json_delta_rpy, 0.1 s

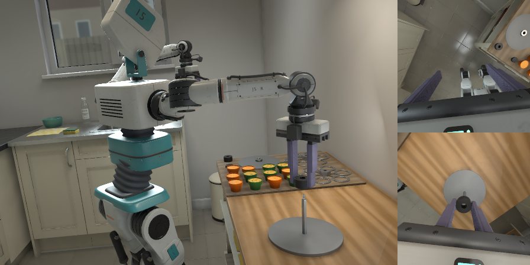R 75 -738 1026, 0 1 -100, -3 -100 -1, 41. L 428 104 1166, 0 0 -100, 0 -100 0, 128. Base. Camera -697 -1199 1373, 65 73 -22, 73 -68 -8

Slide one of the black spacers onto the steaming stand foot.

{"right": {"position": {"x": -0.4, "y": -0.3, "z": -1.0}, "grip": 0.27}}
